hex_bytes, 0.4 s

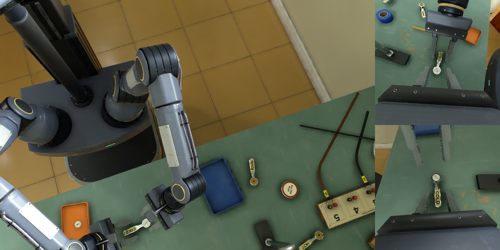R -175 1088 -11, 57 78 27, 42 0 -91, 40. L -111 1031 20, -52 78 -34, -55 0 84, 41. Base. Camera 1109, 0 96 29, 100 0 0

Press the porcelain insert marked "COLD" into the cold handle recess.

870807719800800800A2586F7FA712800800800A1B800800800
